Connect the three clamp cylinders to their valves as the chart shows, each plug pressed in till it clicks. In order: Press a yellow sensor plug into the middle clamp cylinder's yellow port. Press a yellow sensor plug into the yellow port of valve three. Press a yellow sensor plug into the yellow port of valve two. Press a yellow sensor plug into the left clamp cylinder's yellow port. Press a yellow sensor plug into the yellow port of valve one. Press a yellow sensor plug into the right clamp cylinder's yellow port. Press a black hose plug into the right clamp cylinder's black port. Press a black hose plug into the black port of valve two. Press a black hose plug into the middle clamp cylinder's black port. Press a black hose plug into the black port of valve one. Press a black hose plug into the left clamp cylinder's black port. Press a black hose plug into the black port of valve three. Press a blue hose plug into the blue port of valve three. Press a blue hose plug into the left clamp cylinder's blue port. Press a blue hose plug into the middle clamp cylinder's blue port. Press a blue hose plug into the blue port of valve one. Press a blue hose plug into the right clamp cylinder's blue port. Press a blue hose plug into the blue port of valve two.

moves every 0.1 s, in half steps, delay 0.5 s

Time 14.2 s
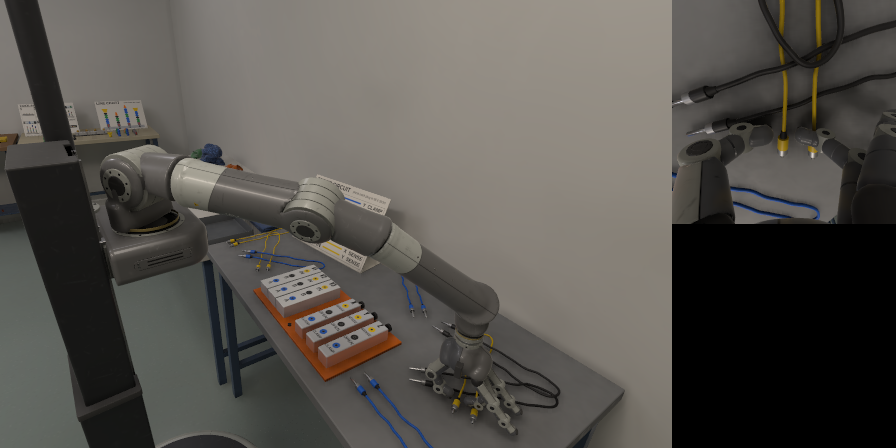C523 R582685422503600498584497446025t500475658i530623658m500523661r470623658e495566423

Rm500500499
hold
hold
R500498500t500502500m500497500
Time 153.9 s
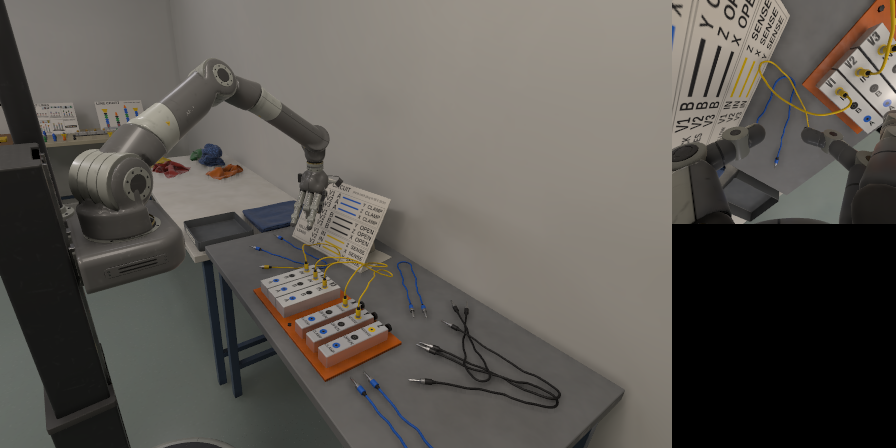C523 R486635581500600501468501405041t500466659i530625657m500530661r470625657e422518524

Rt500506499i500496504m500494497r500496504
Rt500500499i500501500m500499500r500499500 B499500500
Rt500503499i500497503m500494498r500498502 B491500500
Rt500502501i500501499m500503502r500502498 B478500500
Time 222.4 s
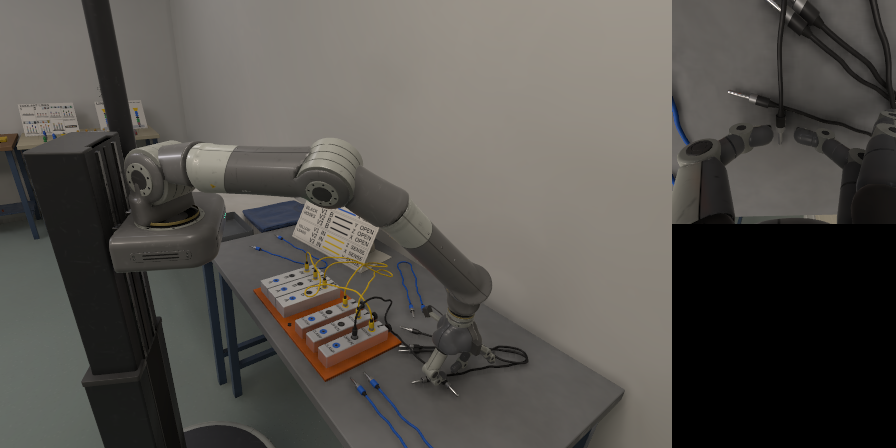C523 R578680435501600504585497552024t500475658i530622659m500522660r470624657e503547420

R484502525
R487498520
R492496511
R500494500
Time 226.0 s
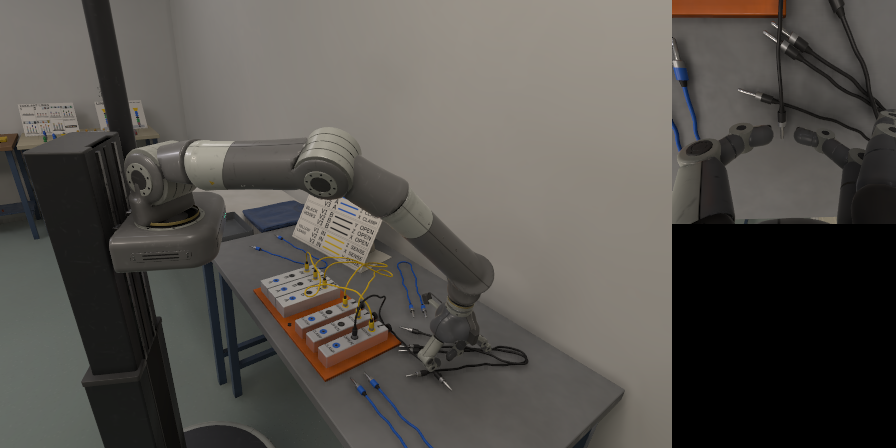C523 R574675441496599510587498550024t500475658i530622659m500522660r470624657e502543419

R498504502
R498504502t500500501
hold
hold
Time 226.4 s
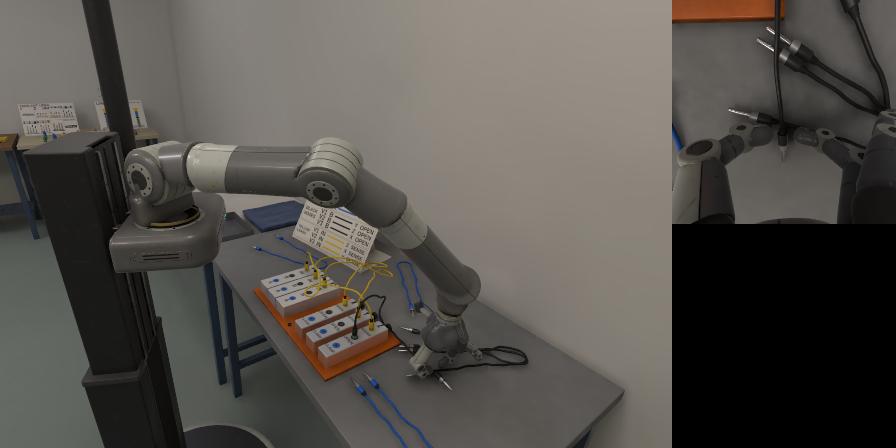C523 R573683443498600509587498548024t500475658i530622659m500522660r470624657e503547420

hold
Rt500499502
hold
Rt500498502
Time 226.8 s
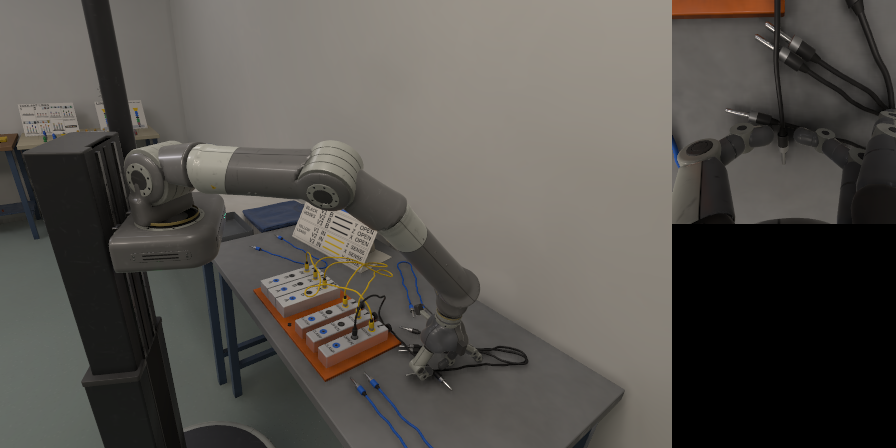C523 R573684443498600509587497548023t500476657i530622659m500522660r470624657e503548421

hold
Rt500502502i500502498m500496500
R498504502t500504501m500495500
R499506504m500495500
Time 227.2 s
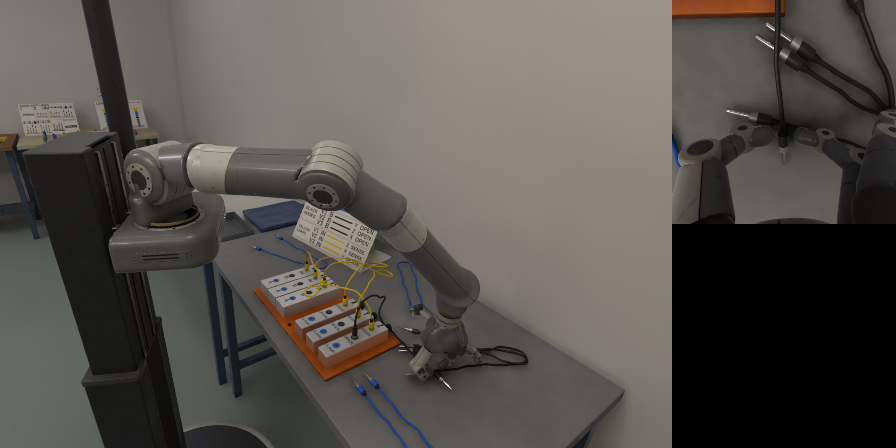C523 R573684443498600509587497548023t500476657i530622659m500522660r470624657e503548421

Rt500504500i500503497m500495500
Rt500504500m500495500
Rm500495500
Rt500504500m500495500
Rt500504500m500495500
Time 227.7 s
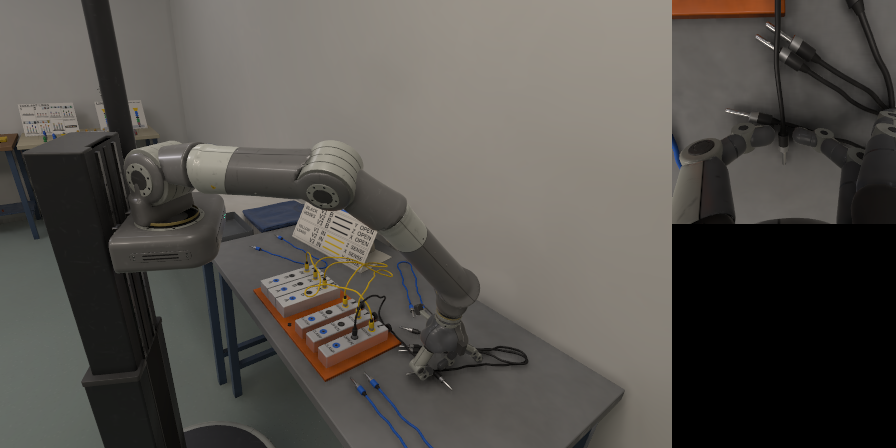C523 R572684443498600509587497549019t500478658i530621660m500520660r470624657e503548421

Rt500504500m500498500
R498500500t500505496i500502498m500491494r500497503
Rt500510492i500499501m500481487r500495505
Rt500515489i500495504m500474481r500493506
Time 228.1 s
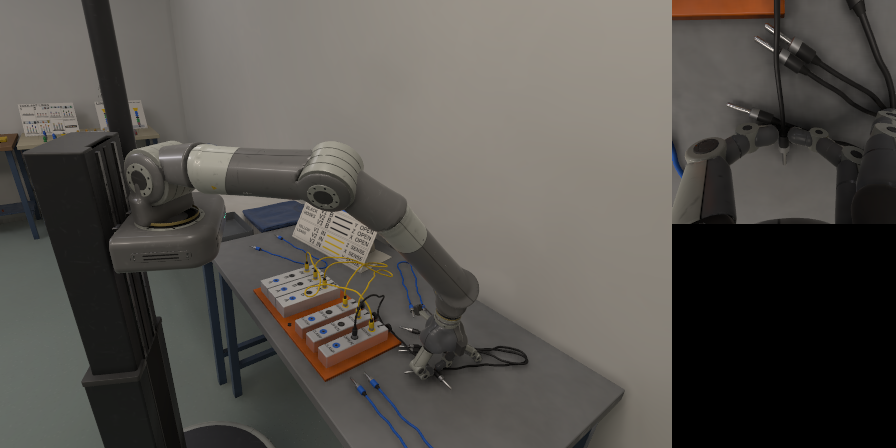C523 R572685443498600509587497549009t500482658i530621661m500514660r470624657e503549421

R500498500i500493505r500492506
R500488500t500517489i500492506m500473482r500492506
R500476500i500492506m500474482r500492506
R500462500i500492505r500492505
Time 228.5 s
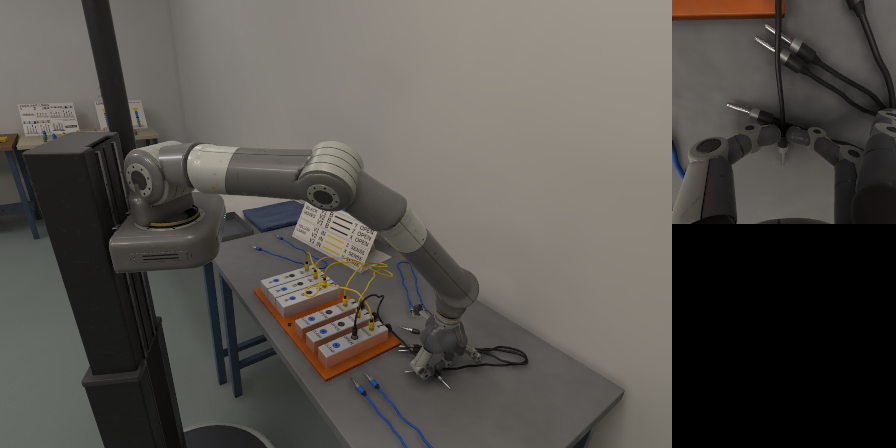C523 R572684443498600509587497549006t500484659i530620661m500513661r470624657e503548421

R500452500i500495503r500492505
R500446500i500498501r500492505
R500450498i500496502r500492505
R500460500r500492505
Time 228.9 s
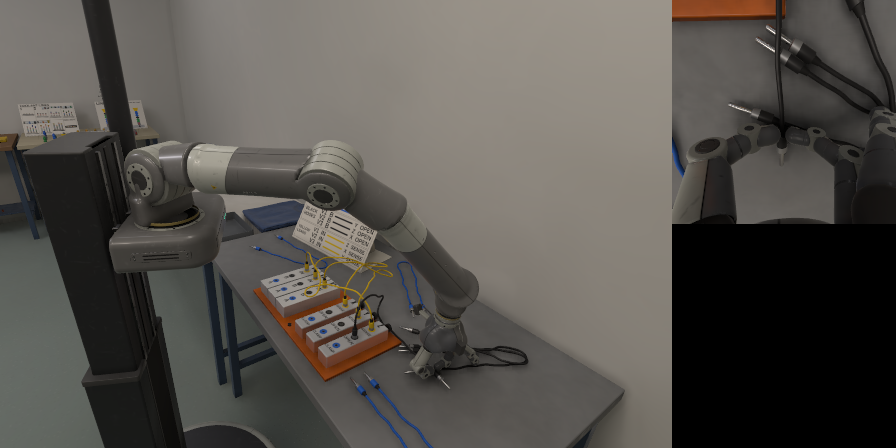C523 R572684443498600509587497549005t500483659i530613666m500512660r470615665e503547421

R500470500
R500484500i500496502r500497501
hold
Ri500496502
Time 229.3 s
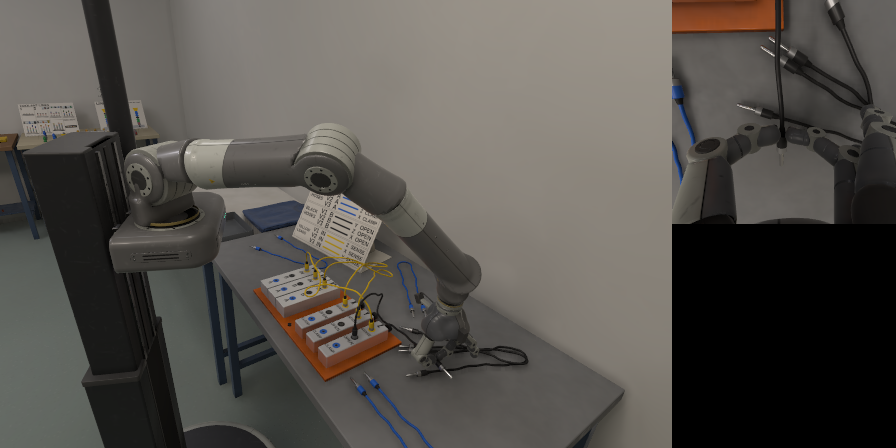C523 R572674443498600509587497548005t500483659i530606671m500512660r470606671e501539420

Ri500496502r500498501
hold
hold
hold
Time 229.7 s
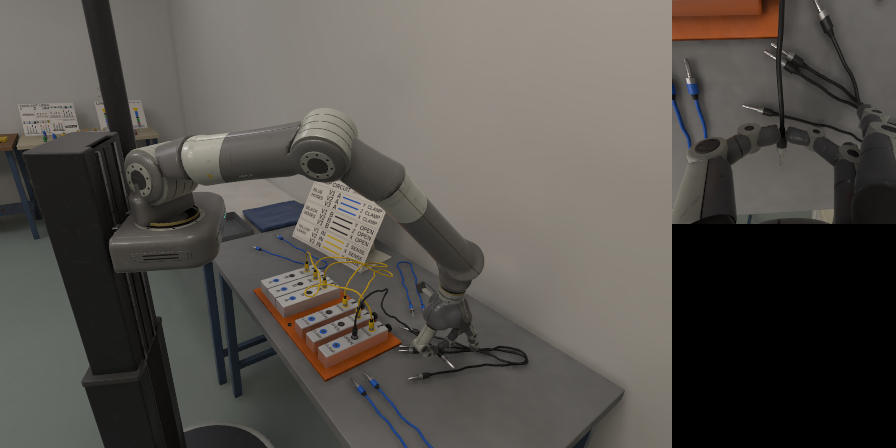C523 R572667443498600509587497549005t500483659i530602673m500512660r470598675e500534420

hold
hold
hold
hold
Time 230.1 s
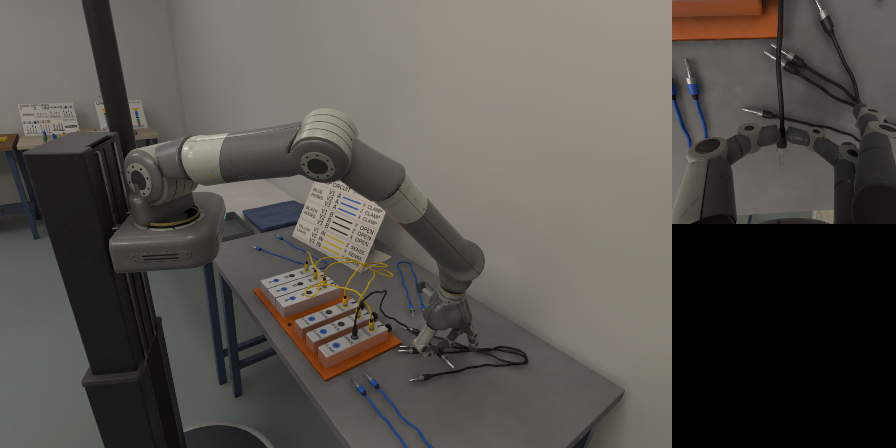C523 R572667443498600509587497549005t500483659i530598675m500512660r470597676e500534420

hold
hold
hold
hold
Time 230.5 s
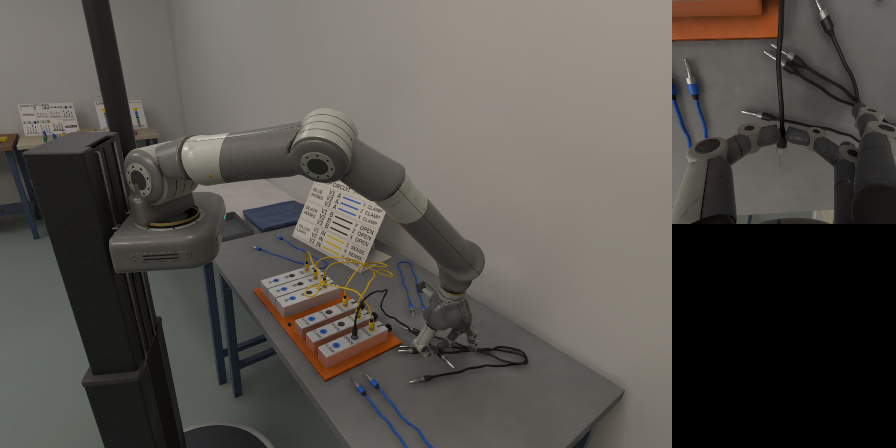C523 R572667443498600509587497549005t500483659i530597676m500512660r470596676e500534420

hold
hold
B493500500
B479500500
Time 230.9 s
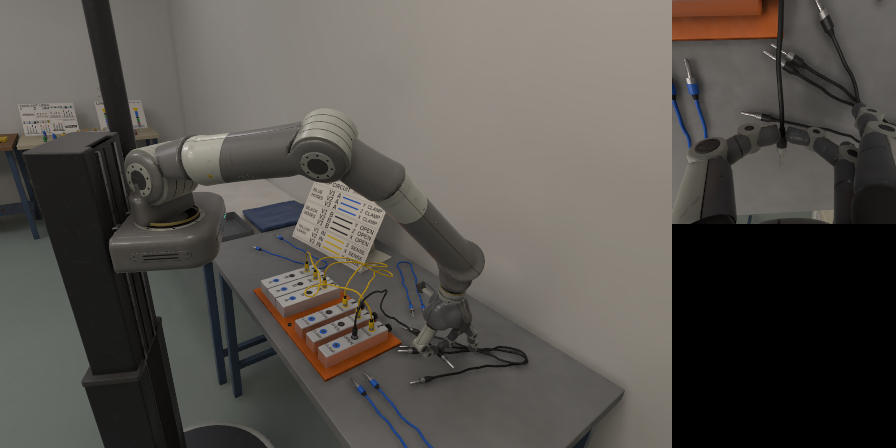C523 R572667443498600509587497549005t500483659i530597676m500512660r470596676e500534420

R496496501 B464500499
B454500498
B449500498
B452500499
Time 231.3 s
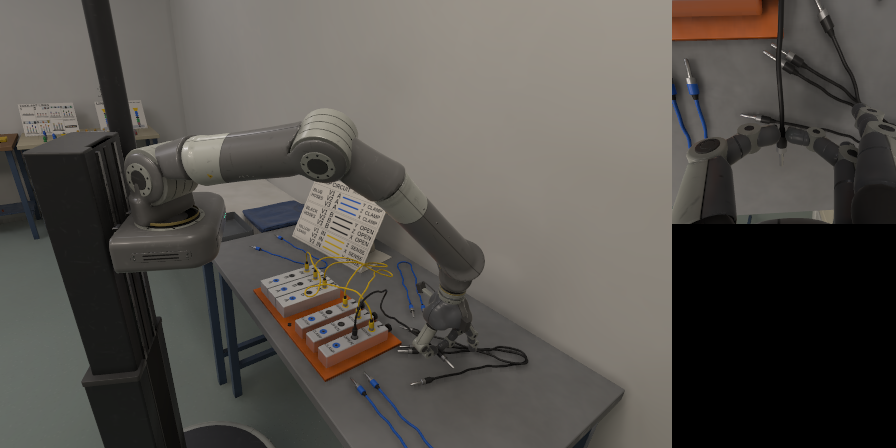C523 R572667443498600509587497549005t500483659i530597676m500512660r470596676e500534420

B461500499
B475500499
hold
hold
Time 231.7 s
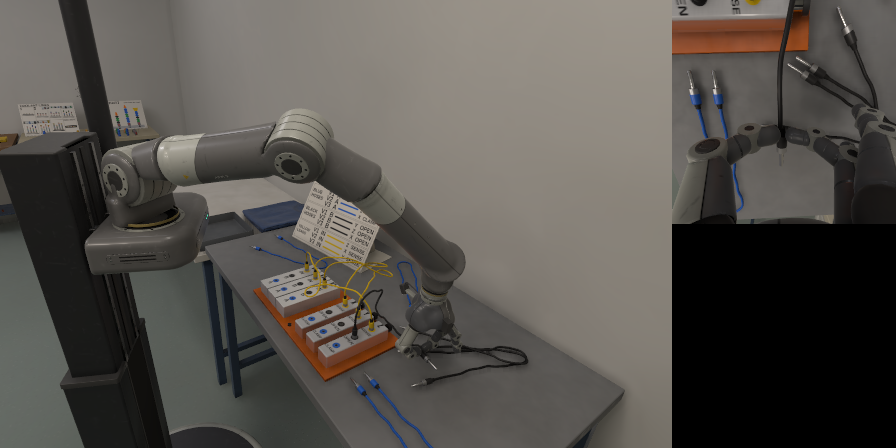C523 R556667441498600509587497549005t500483659i530597676m500512660r470596676e481534417

hold
hold
hold
hold
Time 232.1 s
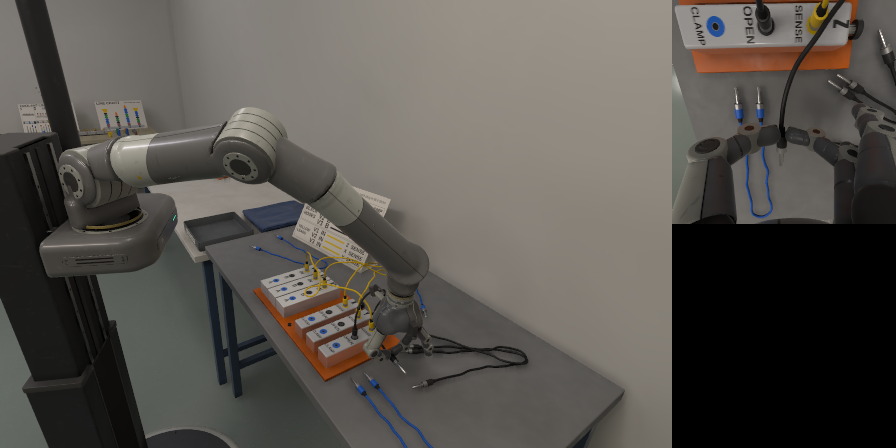C523 R541667437498600509587497548005t500483659i530597676m500512660r470596676e470534414

hold
hold
hold
R500496500
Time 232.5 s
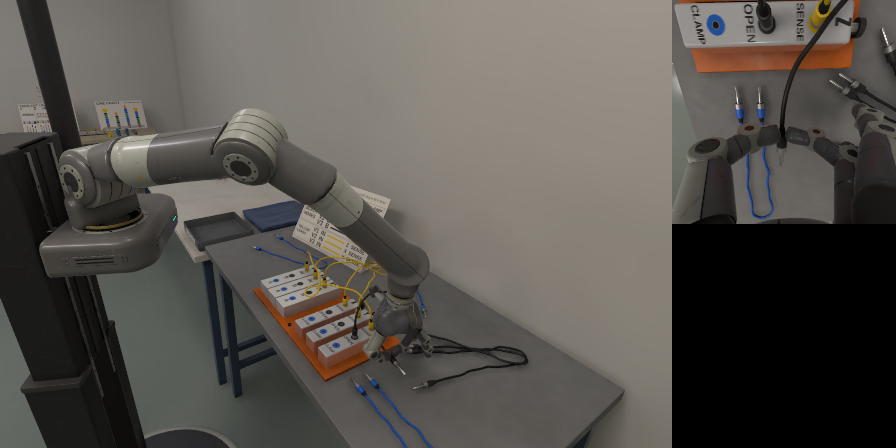C523 R541667437498600509588497548005t500483659i530597676m500512660r470596676e469534414

R500480500
R498458500
R496430501498502498500
R495412505496506499500
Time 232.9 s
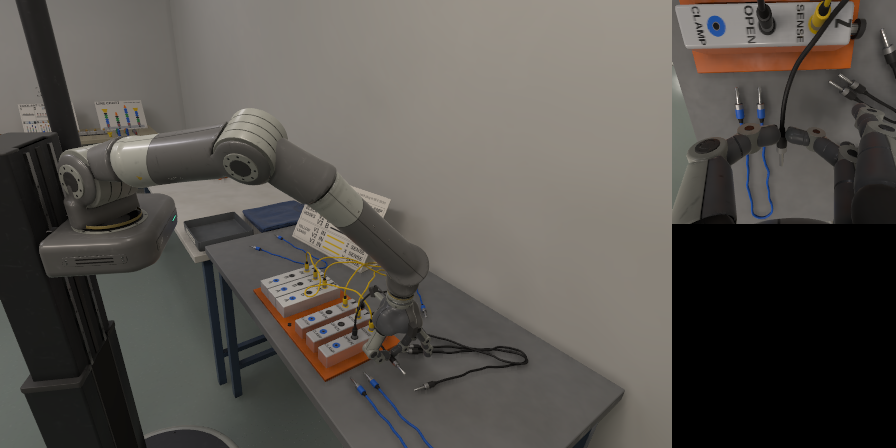C523 R542667438498600509587497548005t500483659i530597676m500512660r470596676e469534414

R495396521496514499500
R491396544498522498500
R480422578500532502500
R470456604503542504500t500517488i500499500m500475483r500499500e490456548
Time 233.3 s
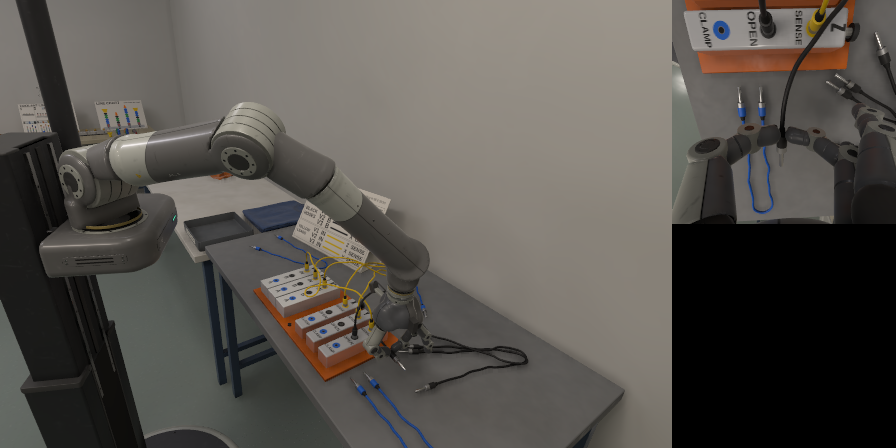C523 R542663438498600509587497548005t500483659i530597676m500512660r470596676e468531414

R466482619505548503500
R468494619507552503500
R468500617506554501500i500499500
R471502612506552497500
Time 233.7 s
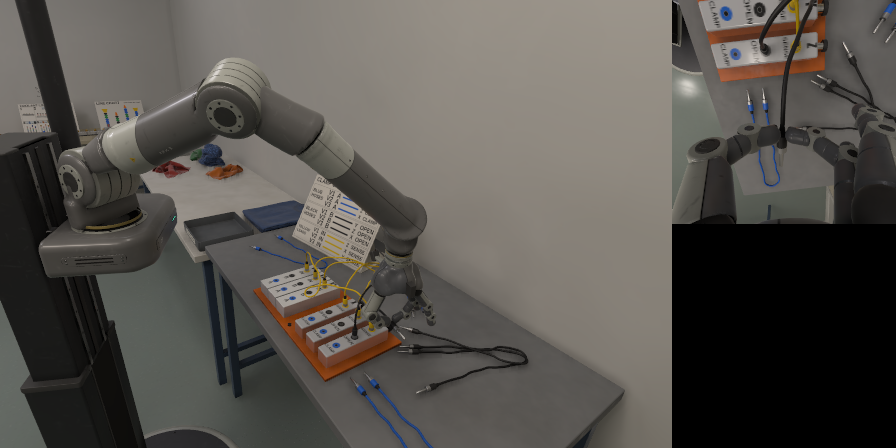C523 R540641442501600507592496539005t500483659i530597676m500512660r470596676e462513419

R473502608507552493500
R472502604511552490500
R470500602516550487500
R468500604520550487500
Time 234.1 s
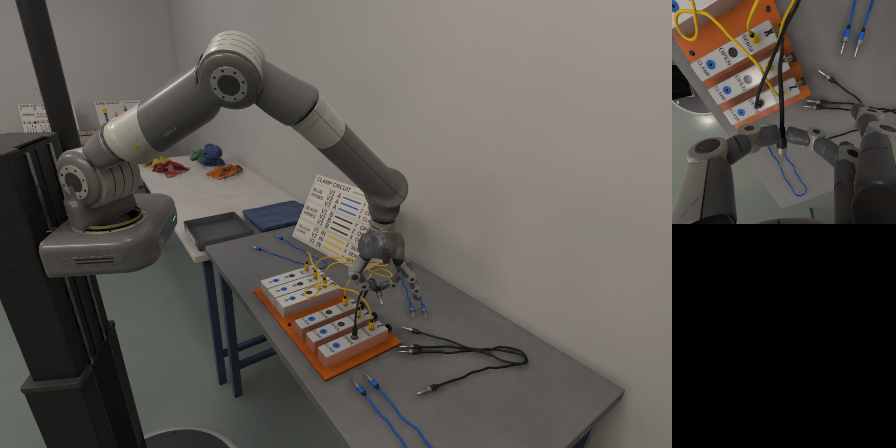C523 R534635467502600509600498504005t500483659i530596676m500512661r470594676e461505431

R467500607528548483500
R462500605534544482500
R458498592538536482500t500515491m500477485
R458496576537528480500
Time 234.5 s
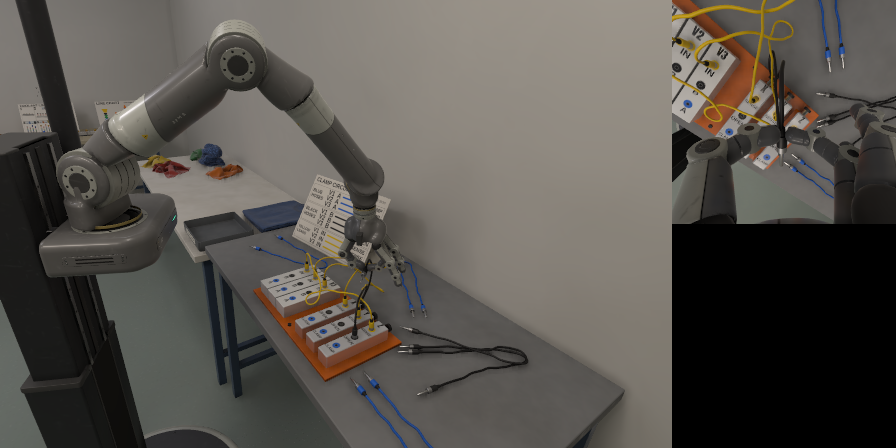C523 R527636494512598513591494459005t500483659i530595676m500512661r470595676e457497451

R454498554533522480500e478492542
R451502538529516481500t500516490m500476483e487498534
R451506520527512479500e498506525
R452506504523510478500
